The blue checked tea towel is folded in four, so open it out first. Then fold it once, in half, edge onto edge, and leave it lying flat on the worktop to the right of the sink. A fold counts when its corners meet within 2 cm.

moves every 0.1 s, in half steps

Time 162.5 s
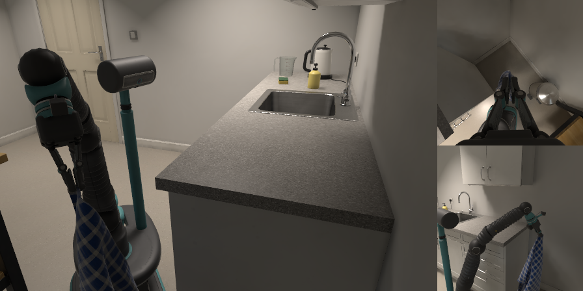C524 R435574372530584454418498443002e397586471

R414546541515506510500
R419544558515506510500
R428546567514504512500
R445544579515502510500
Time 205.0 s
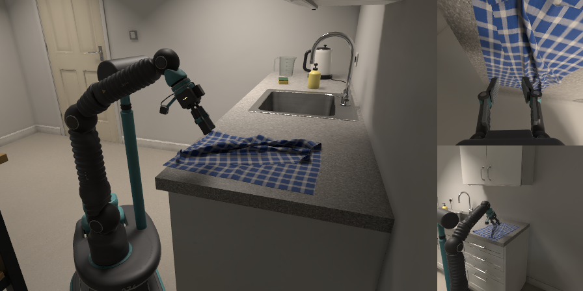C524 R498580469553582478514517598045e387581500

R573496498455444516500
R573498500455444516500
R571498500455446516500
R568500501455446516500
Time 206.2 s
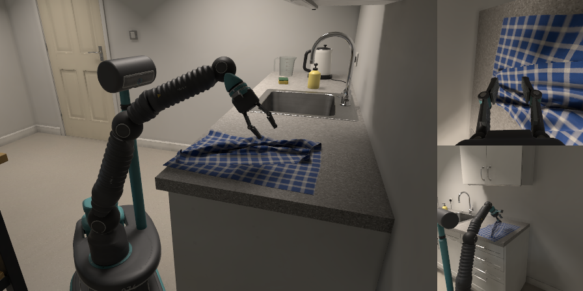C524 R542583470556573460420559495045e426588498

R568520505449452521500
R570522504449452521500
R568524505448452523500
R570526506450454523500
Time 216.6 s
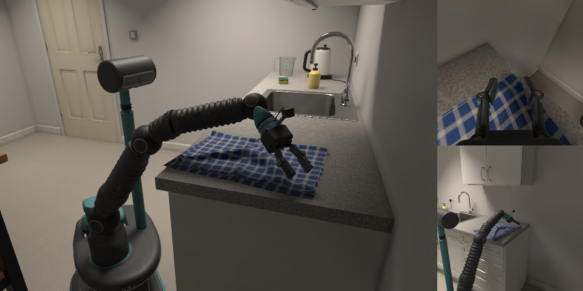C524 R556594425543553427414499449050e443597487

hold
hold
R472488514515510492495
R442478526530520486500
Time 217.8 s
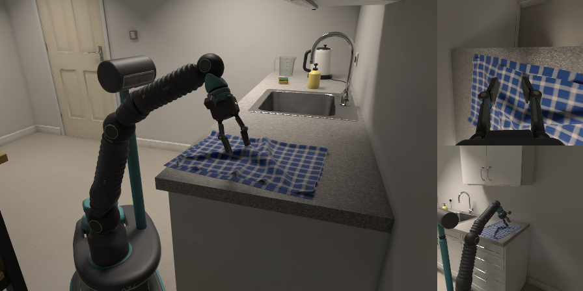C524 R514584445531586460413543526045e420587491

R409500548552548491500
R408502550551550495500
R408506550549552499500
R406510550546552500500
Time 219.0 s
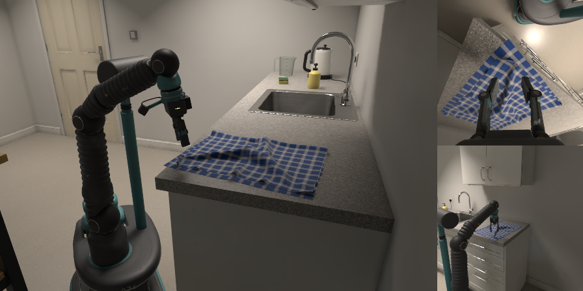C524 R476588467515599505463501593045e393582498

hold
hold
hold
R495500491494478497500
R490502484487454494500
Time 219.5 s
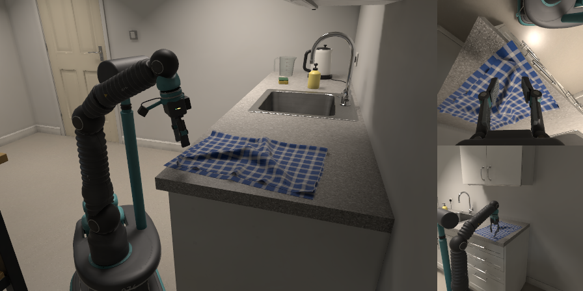C524 R476588466515599505457502590045e392582498

R486504482485446494500
R488506482485446494500
R491508481483444494500
R490510483482444496500
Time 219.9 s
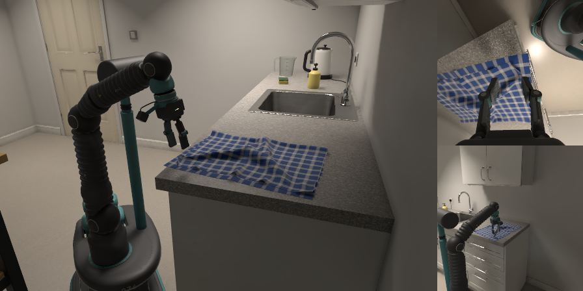C524 R473590462519598500425515565045e388581500

R494514485484444496500
R498518486485446494500
R497518490483446494500
R499520492485448494500
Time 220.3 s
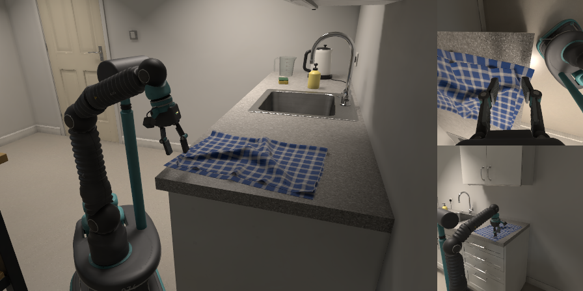C524 R472594459524597497406524522045e384582503

R505526495490468497500
R506532497
R508532499500498500500
R506526501
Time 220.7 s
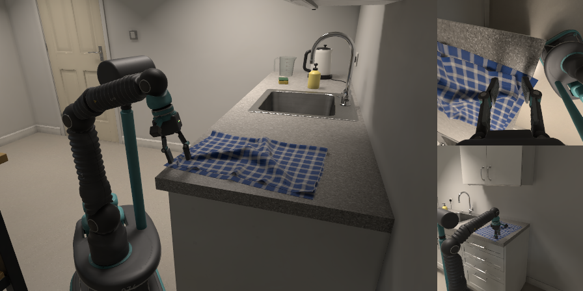C524 R474600459525597497404526512045e382582504

R504514501
hold
hold
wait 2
R494498499502500514471
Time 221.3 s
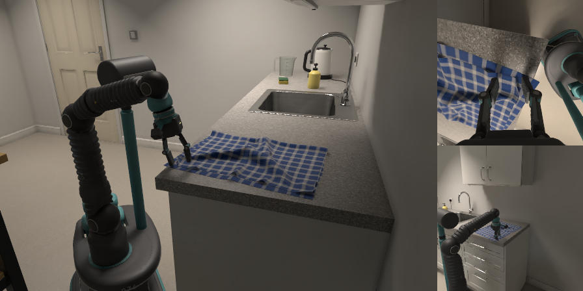C524 R474601459525597497404526512045e381582504

R488498498502500529500
R490502499503500523500
R494504501
R496506501
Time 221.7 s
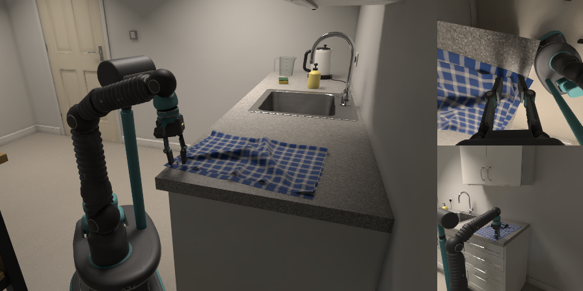C524 R472601459512599498402512513029e387581501

R498508500
hold
hold
R500500500500500500484
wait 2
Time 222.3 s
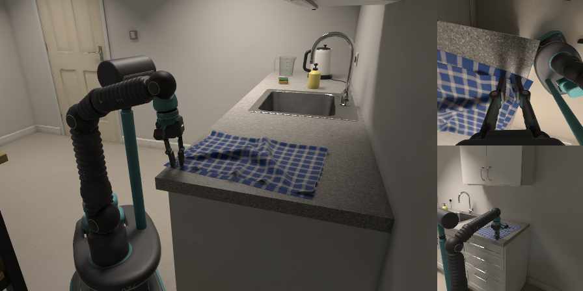C524 R472603459512599499402512513016e386582501

hold
hold
hold
hold
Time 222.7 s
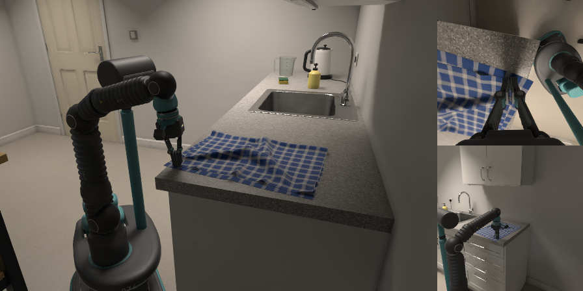C524 R472603459512599499402512513002e386582501

hold
R490492503499502496500
R479486505497506492500
R471488506497506492500
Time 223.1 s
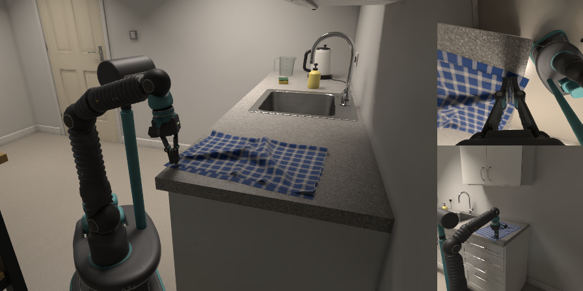C524 R469601459516599497403516515002e383582503

R469496506499506492500
R469502506499506494500
R475508505499506496500
R485508504500504498500
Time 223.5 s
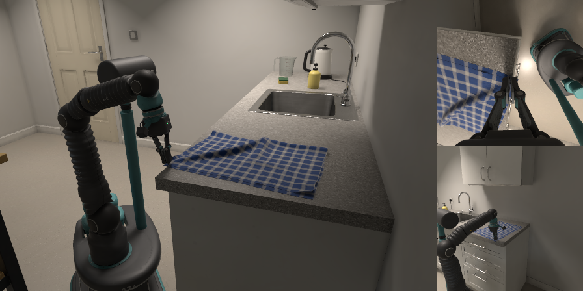C524 R463602460520598495404520519002e376583508

hold
hold
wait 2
R499502496500508500500
R499504494500514498516
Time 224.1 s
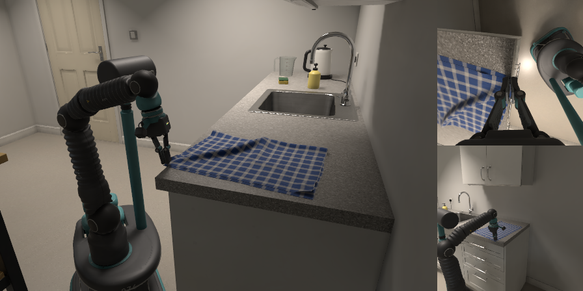C524 R463602460520598495404520522002e375583508

R499504496500510498500
R498502500500504500500
hold
hold
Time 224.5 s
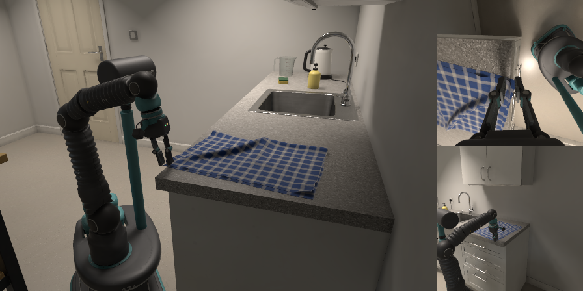C524 R463603460520598494406521526018e374583509

hold
hold
R498502502
R491504505
R483504508
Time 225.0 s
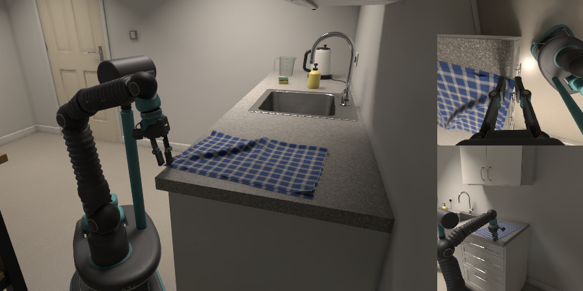C524 R462603460520598494406521526018e374583509

R475504509
R472502510
R474504511
R483510508
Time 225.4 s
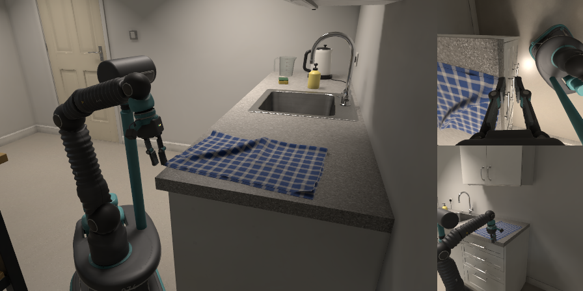C524 R457604462520598494406521526018e369584512

R492514503
R496512501
hold
hold
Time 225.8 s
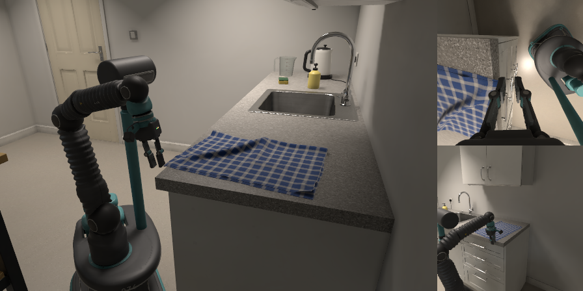C524 R455606463520598494406521526018e367585513

hold
R487494504
R479486507500500500540
R487464506500500500540
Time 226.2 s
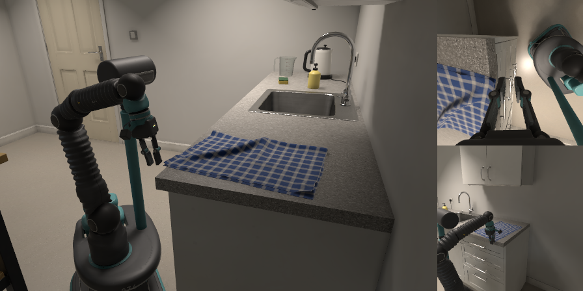C524 R452604464520598494406521526018e366585515

R510446501500500500540
R545438498500500500540
R567442497500500500540
R551466499500500500531
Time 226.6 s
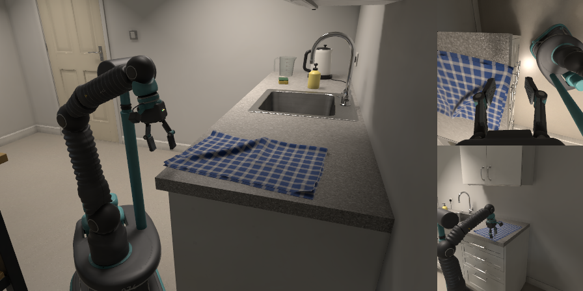C524 R462592464520598494406521526059e375583508

R518488500500500500500
R502498500
hold
hold
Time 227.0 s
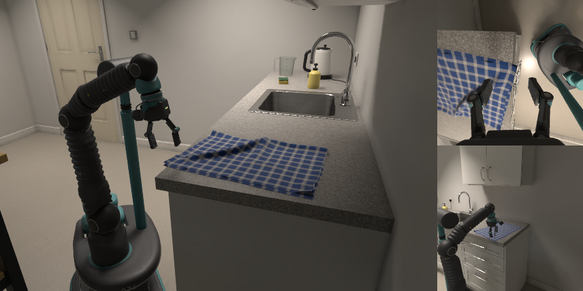C524 R463591464520598494406521526070e377582506

R530492502494486499515
R562486505488472498500
R578486505486466496500
R576488504486466496500
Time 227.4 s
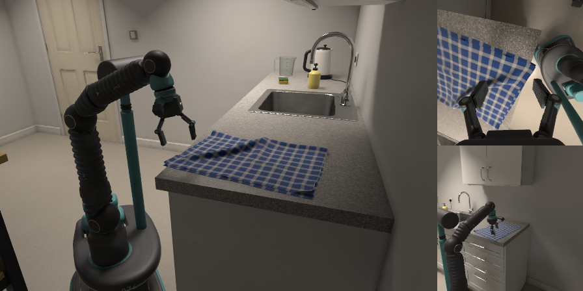C524 R475588465523597490403524505085e384582502

R578490507484466496500
R580492507482466496500
R580492507482468496500
R582496507482468496500
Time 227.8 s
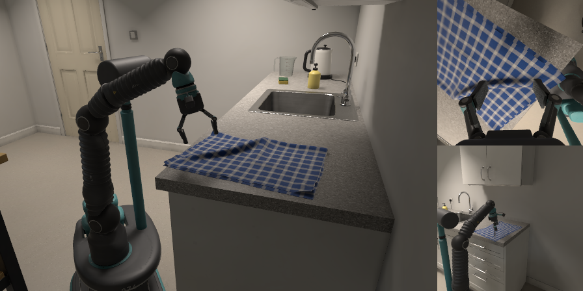C524 R493587466528595484405524479085e396582498

R582498507481468493500
R582498507481468493500
R584500508481468493500
R584502506481470493500
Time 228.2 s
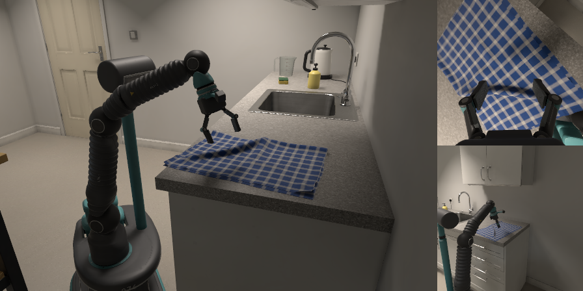C524 R511586468536591479415523453085e407583496

R584504508481470493500
R586508508478470495500
R588512508478470495500
R590516506479470493500
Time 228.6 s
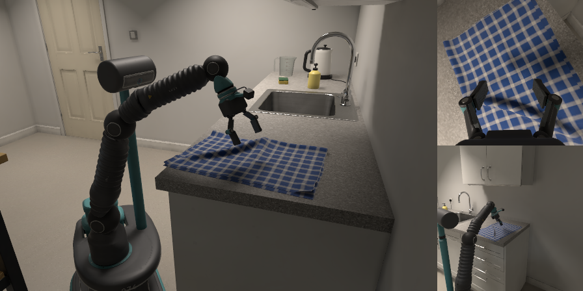C524 R530588469544586474428516432085e419586496

R592522507479470493500
R592524507479470493500
R594528509481470493500
R590530508481470493500
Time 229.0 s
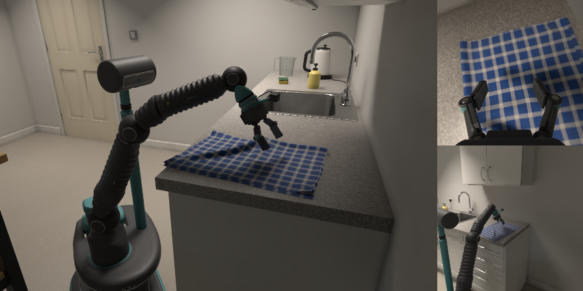C524 R550594471553580472446507416085e431591496

R580530507481474493500
R566528505485480494500
R544534500492488499500
R523540495498496502500
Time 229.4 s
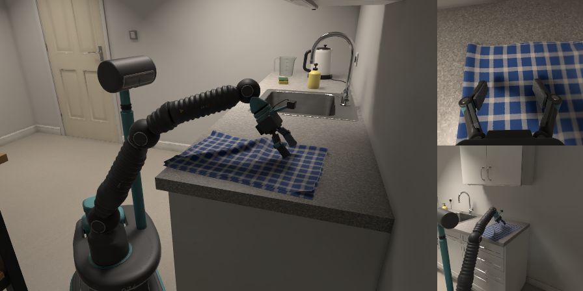C524 R562602471558577472457500410085e440595495

R507532495
R500522498500500500500
R498512500
hold
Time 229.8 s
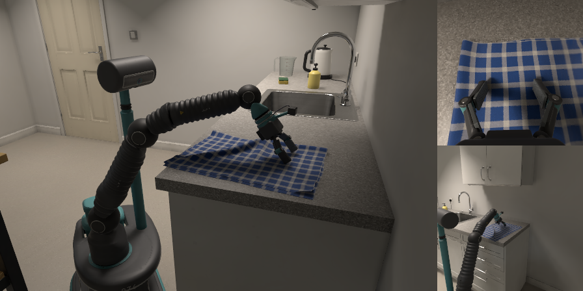C524 R563605471558576472457500410085e439594495

hold
R510504499
R521506497
R527506498498500500500
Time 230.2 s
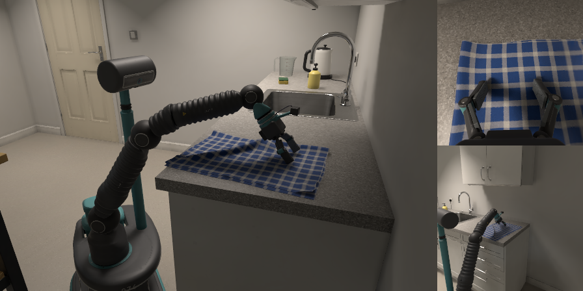C524 R565605471558576472457500410085e441595495

R525504497498500498500
R525504497498500498500
R523504497498500498500
R516504498
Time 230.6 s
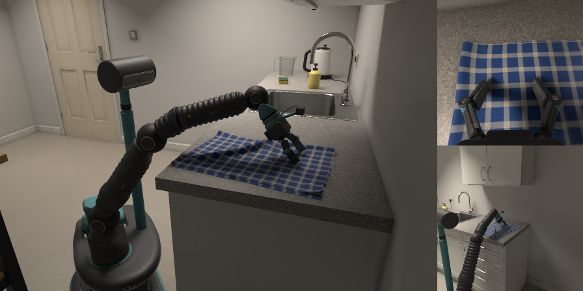C524 R570605470560575472457500410085e446598495

hold
hold
hold
R500480500
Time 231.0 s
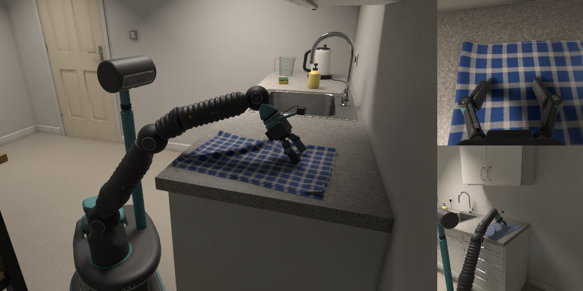C524 R570605470560575472457500410085e447599495

R501458496500502500500
R495454475499504496500
R491464450497506492465
R486466429495508489500
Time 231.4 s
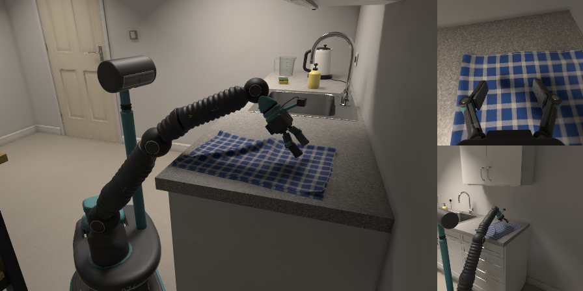C524 R569597465561573469455500411085e450601493

R485470419493508489500
R484476413493510491500
R482482411495510491500
R482492409495510493500
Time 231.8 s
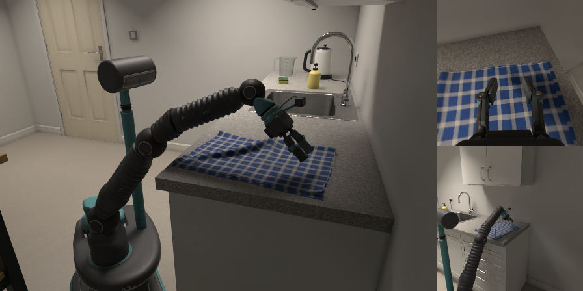C524 R566592447564567462449500414050e447600487

R482498411495512495500
R483504415494512497500
R485506421495510495500
R485508431496508497500
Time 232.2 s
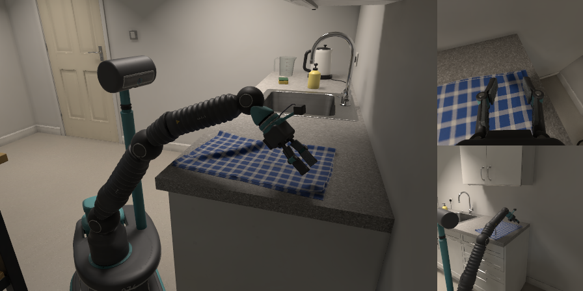C524 R562592428563564455443499418050e444599482

R488508444498506498500
R494506467
R497500490
hold
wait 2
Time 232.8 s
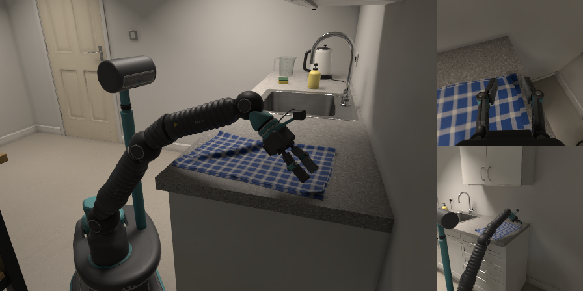C524 R561593421562563453440499420050e444599479

R508508497495500493460
R519518493494500487460
R523526491494500487460
R522528489493500491500
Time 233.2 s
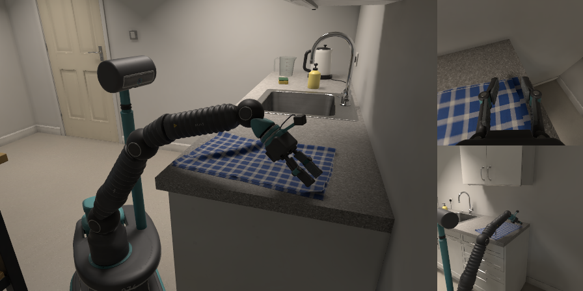C524 R564597419566557451440500420037e441598480

R518526488495500493463
R514524488497500495500
R510522487
R508520489
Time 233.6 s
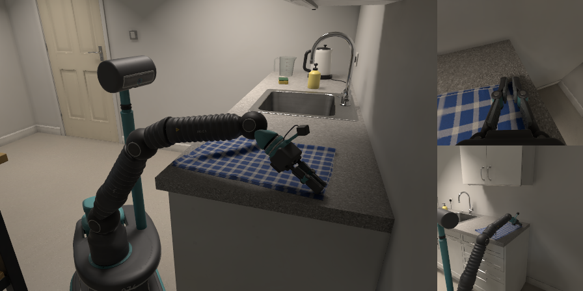C524 R567602417568553449440500420009e441598480

R505512493
R503504496
R503504496
hold
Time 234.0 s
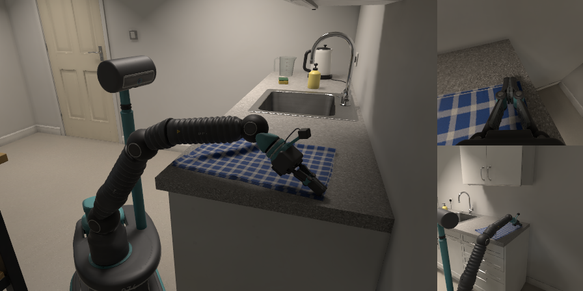C524 R568603416568553449440500420000e442598479

R500504498
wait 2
R498490500
R495476503502500502540
R484464512503500505540
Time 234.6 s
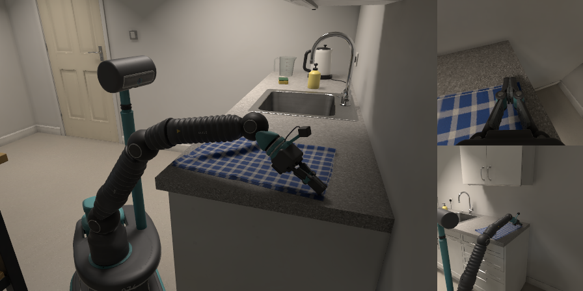C524 R567601416568553449440500420000e442599479

R473460520507500509540
R466464524508500513540
R471474520508500515538
R482488512
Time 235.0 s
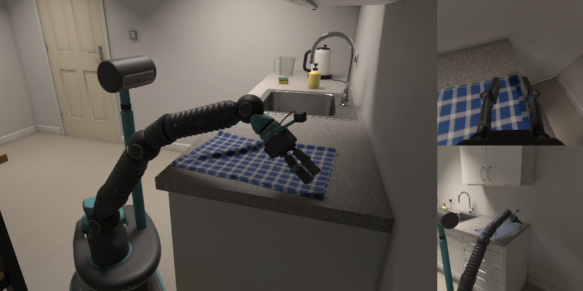C524 R561594420563562452440499420050e443599479

hold
hold
R500500500
hold
hold
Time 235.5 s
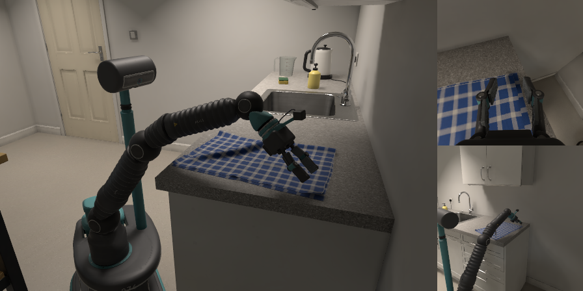C524 R561594421562563453440498420050e443599479

R484488528503498505525
R469478560509496507500
R458470583511496510500
R455474589513496512500
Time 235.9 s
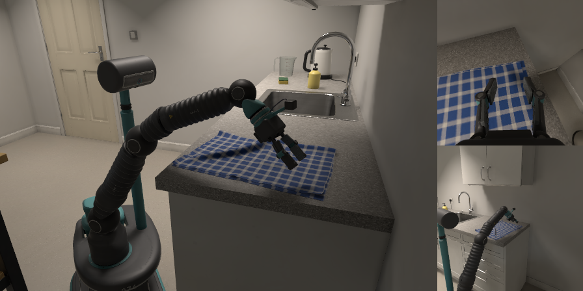C524 R554589434559569458442500418058e440596483

R451476594514494512500
R450480596514494514500
R448484596514494516500
R448488596514492516500
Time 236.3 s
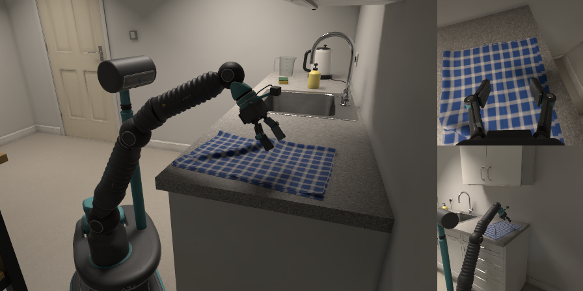C524 R544585455554578468446503416075e433592490

R446490598512492516500
R448494598512492516500
R446500598514492516500
R446506596514494518500
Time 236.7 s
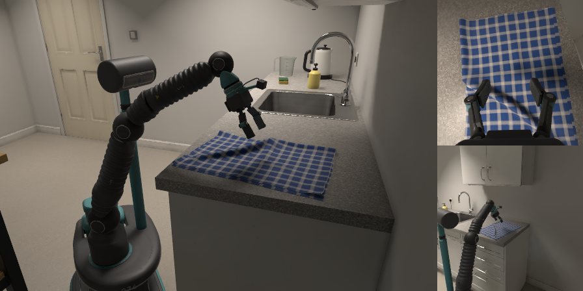C524 R532584475546586478450504413075e426588496

R444510595511494520500
R442516595511492522500
R441520593511492522500
R443524591511494524500
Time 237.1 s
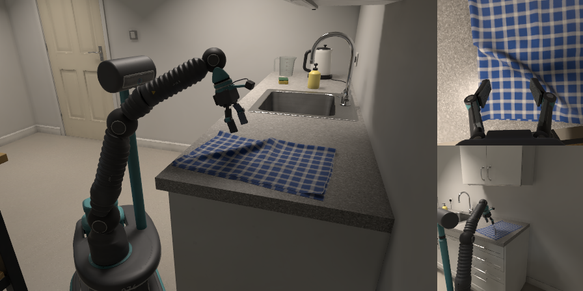C524 R522587493536592485454504411075e420586500

R446528587509494523500
R449528580507492523500
R454526568507494521500
R462524555505496519500
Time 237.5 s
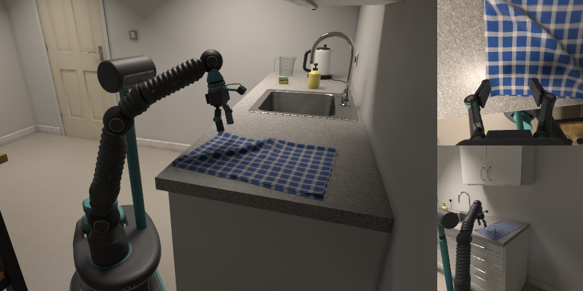C524 R511593510521597491457501410075e416585504

R479516533
R492506511
hold
hold
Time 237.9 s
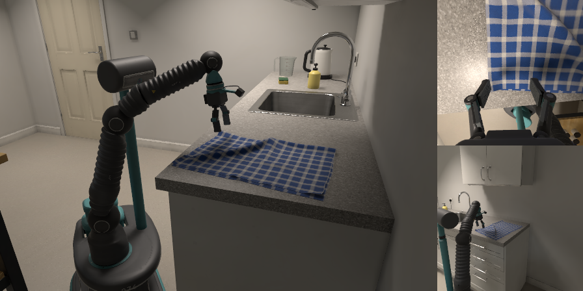C524 R508595514517598493458500409075e415585504

hold
R499516496
R497532490
R494540487498500498500
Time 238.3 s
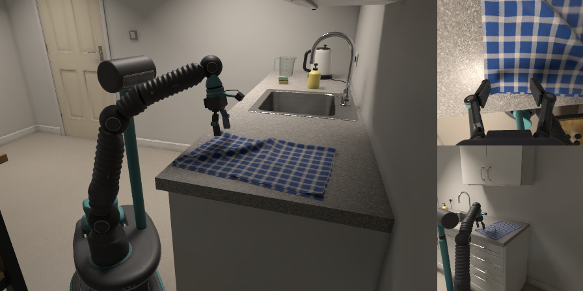C524 R508598513517598493458500409075e413584504

R493540489
R495532493498500498500
R498522498
R498510500
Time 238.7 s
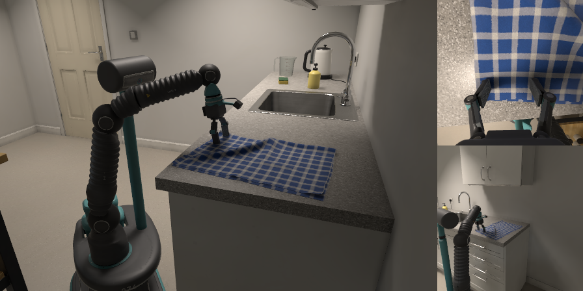C524 R507605512518598492458500409075e407583503

R500504500
hold
hold
R493504507501496504500
R484504514503492508500
